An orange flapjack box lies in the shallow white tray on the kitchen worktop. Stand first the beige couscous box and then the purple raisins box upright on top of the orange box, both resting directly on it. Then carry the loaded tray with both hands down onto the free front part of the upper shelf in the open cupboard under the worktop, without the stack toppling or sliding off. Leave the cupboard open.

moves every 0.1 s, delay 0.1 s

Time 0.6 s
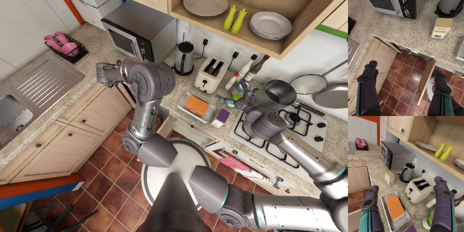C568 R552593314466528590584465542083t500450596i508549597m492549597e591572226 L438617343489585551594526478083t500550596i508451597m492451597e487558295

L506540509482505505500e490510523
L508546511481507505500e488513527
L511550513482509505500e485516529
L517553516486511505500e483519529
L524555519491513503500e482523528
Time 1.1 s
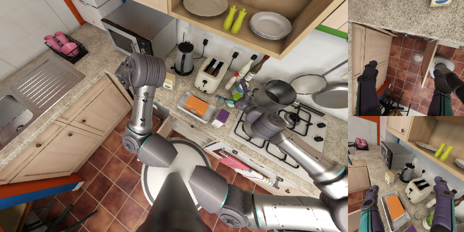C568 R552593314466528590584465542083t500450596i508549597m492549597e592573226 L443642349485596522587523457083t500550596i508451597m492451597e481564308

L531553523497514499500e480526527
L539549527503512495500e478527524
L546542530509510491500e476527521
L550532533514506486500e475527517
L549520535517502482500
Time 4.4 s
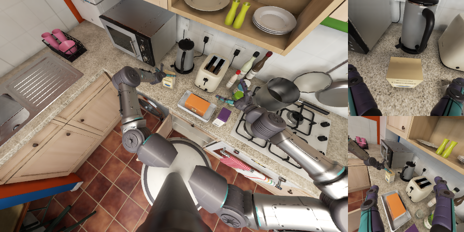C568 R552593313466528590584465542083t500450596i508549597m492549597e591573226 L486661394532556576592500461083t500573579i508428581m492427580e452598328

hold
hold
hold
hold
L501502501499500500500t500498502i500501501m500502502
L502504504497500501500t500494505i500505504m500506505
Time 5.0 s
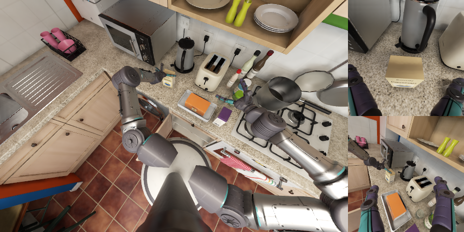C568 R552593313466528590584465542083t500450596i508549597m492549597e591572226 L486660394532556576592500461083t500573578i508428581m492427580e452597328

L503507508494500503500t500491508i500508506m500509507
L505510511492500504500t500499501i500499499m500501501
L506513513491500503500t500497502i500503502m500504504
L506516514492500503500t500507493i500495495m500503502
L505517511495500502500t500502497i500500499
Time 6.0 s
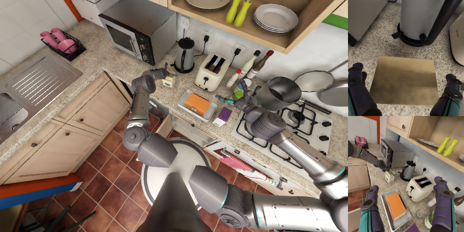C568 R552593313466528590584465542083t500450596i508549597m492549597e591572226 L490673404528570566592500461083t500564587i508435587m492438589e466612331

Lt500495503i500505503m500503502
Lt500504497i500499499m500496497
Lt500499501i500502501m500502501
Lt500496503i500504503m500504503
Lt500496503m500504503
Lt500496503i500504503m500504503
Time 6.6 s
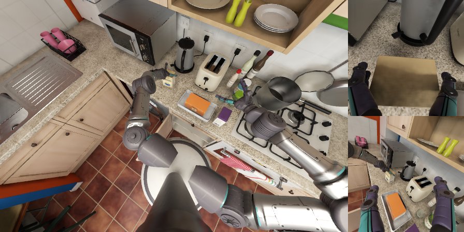C568 R552593313466528590584465542083t500450596i508549597m492549597e591572226 L490673404528569566592500461083t500558591i508442591m492443592e466613331

Lt500496503i500505503m500499500
Lt500496503i500505503m500499500
Lt500499500i500505503
Li500505503m500501500
Lt500501499i500505502
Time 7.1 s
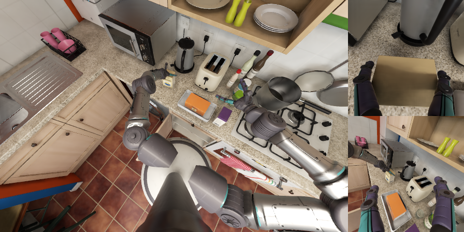C568 R552593314466528590584465542083t500450596i508549597m492549597e591572226 L490673404528569566592500461083t500555593i508448595m492441592e466612331

Li500505501
Li500505501
Li500505500
Li500506500
Lt500493503i500506502m500504502
Lt500485506i500511503m500510504
Lt500479507i500516504m500515506
Lt500483505i500519503
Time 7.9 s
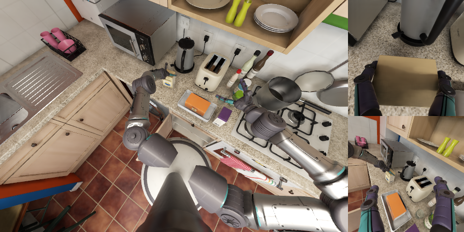C568 R552593313466528590584465542083t500450596i508549597m492549597e591572226 L490673404528569566592500461083t500553594i508455597m492445593e466613331

L500498499t500481505i500525501m500514505
L500496500
L500496500i500525501
Li500523501m500509504
Lm500507503
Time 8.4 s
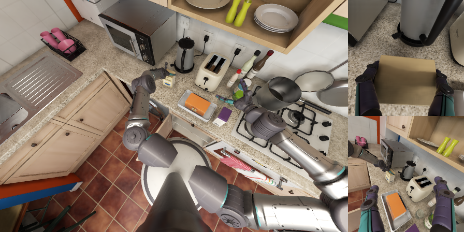C568 R552593313466528590584465542083t500450596i508549597m492549597e591572226 L490672404529570566592499461082t500549596i508457597m492453596e466611331

L500499500
hold
L501497499500501500500
L502496497500503500500
L505497495500506500500
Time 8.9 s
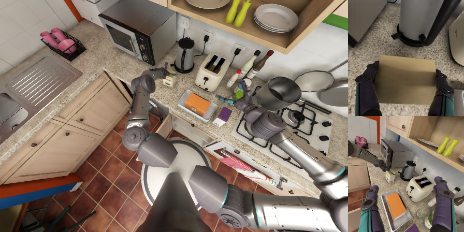C568 R552593313466528590584465542083t500450596i508549597m492549597e591572226 L491671403530569565591500459083t500549596i508457597m492451596e465610331

L508498492500509500500
L510499489500513500500
L512499486500516500500
L512499484500518500500i500524501m500507503
L512498483500519500500
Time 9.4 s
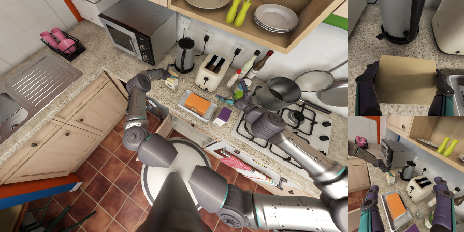C568 R552593313466528590584465542083t500450596i508549597m492549597e591572226 L497671397545570556578500437083t500549596i508457597m492451596e459611330

L511499482500518500500
L510499482500517500500
L508499485500515500500
L506500488500512500500
L504502492500507500500
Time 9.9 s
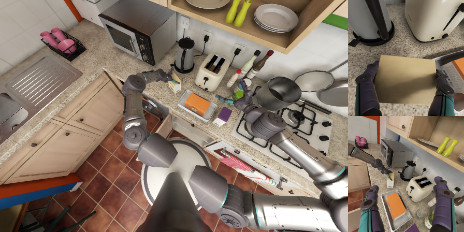C568 R552593313466528590584465542083t500450596i508549597m492549597e591572226 L502671389559570541557500418083t500549596i508457597m492451596e454612329

L502505496500503500500
L500504498t500483505i500525501m500507502
hold
hold
hold
R501503500 L500504499499500501500t500492503i500513502m500503501
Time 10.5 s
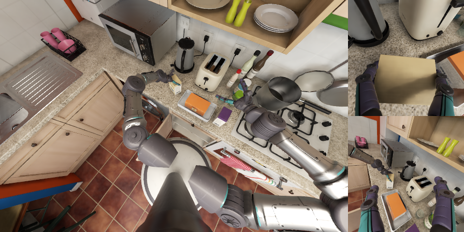C568 R552593314466528590584465542083t500450596i508549597m492549597e591572226 L503672387561569538553500415083t500549596i508457597m492451596e453613329

R503508500500501500500 L500505499t500499500i500501500m500499500
R505516501499503501500 L501505499499500502500t500501500i500499500
R507523501499504502500 L500505499499500503500m500500501
R509531501499504502500 L500504499499500502500t500500501i500501501m500502501
R511537501498505502500 L500501498498500502500t500500501i500501501m500502501
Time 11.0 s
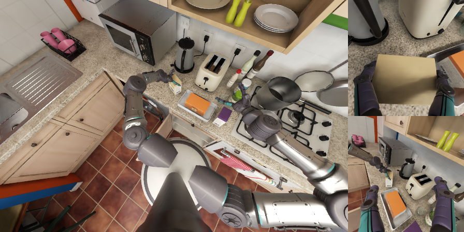C568 R555601314470528591586467539083t500450596i508549597m492549597e598583228 L503673387559572537553500415083t500553594i508453596m492445594e455613329

R512540501498506502500 L499496498t500503498i500498501m500501500
R512541501498506502500 L498491498500499500500t500505496i500491497m500497498
R512541501498506502500 L497483496501495500500t500506495i500489495m500495497
R512541501497507503500 L496479493501490500500t500503497i500493495m500497498
R512541500497510503500 L497486493501486499500t500501500i500497498
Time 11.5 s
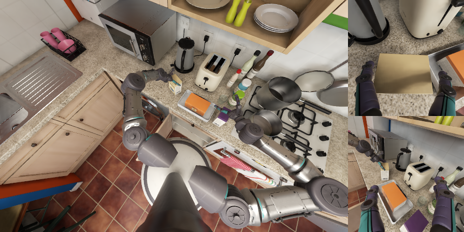C568 R561624315479531593591472530083t500450596i508549597m492549597e603600231 L502668386556573539557500418083t500558591i508444593m492443592e453604329

R512540500496511504500 L499494493501483499500t500499501i500500499
R511537500496512505500 L500497493501481499500
R510532499496513505500e498525505 L500498494501481499500
R508527499495514504500 L500498494501481499500
R507523499495514504500 L501498494501481499500
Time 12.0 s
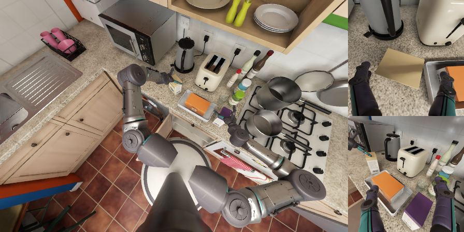C568 R567642315495536593597481512083t500450596i508549597m492549597e603612233 L501665383543571555579500438083t500558591i508443592m492443592e459594328

R506520499496514505500 L501499494502481500500
R506517498496514505500 L501499495502482500500
R505515498495513505500 L502499495502482500500
R504513498495513505500 L503499495503482501500e537494491
R504511498495514505500 L504499495503481501500
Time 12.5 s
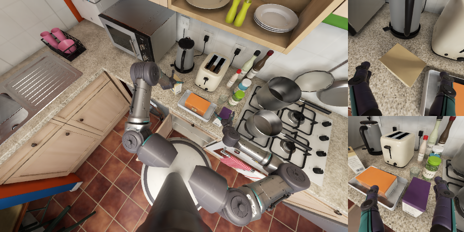C568 R571653314516544588599490488083t500450596i508549597m492549597e601618237 L501664380521569570595501470083t500558591i508443592m492442592e475587326

R504510498495514505500 L505499496503481501500
R503509499496514505500 L505500497503482501500
R503508499496513505500 L504500497503482501500
R503508498495513504500 L504500498503481502500
R503508498496513504500 L506500498504481502500
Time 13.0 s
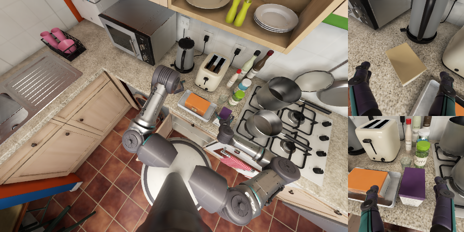C568 R574660313534555576592497461083t500450596i508549597m492549597e598621244 L503664378491564577600504508083t500558591i508443592m492442592e498589318

R503506499497511504500 L507500498504482502500
R502505499497508503500 L506500498504482502500
R501504499498506502500 L505500498504481502500
R501502499499504501500 L505500498504481502500
L504501498503483502500
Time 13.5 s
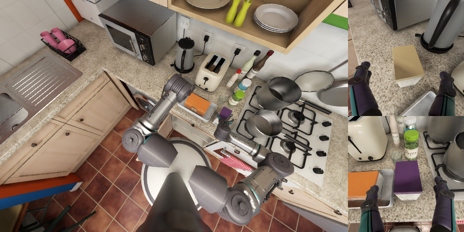C568 R575663312543561567584500446083t500450596i508549597m492549597e596623247 L506663378462557573590506542083t500558591i508443592m492442592e505597316

L504500498503486501500
L503500498502490501500
L501500499501494501500
hold
hold
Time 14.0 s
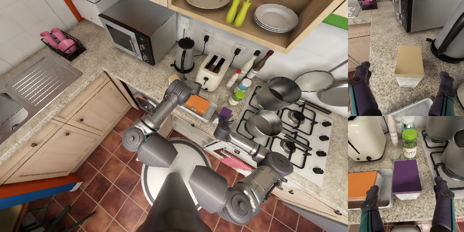C568 R575663312543561566584500445083t500450596i508549597m492549597e596623247 L508664377447553566580507560083t500558591i508443592m492442592e505603316

hold
Lt500499501i500501501m500501501
Lt500496503i500504503m500504503
Lt500494504i500506504m500507504
Lt500493504i500507504m500507504
hold
Lm500503502
